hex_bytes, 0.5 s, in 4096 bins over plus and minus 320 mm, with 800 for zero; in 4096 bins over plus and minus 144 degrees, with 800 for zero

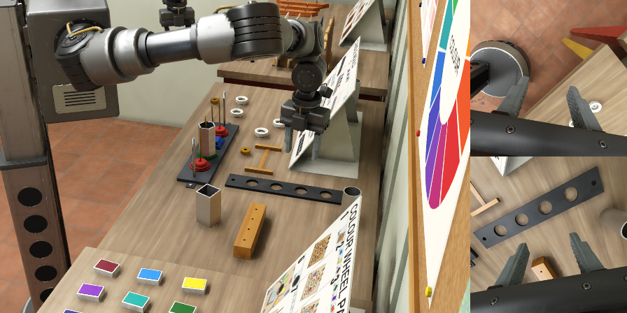R 177 715 1206, 0 100 0, 88 0 -47, 60. L -181 678 1836, 1 100 0, 96 -1 27, 56. Base. Camera 860, 1 52 85, 100 -2 0

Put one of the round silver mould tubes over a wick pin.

767AFA85A80180179F7588008008008008008007DE800800800
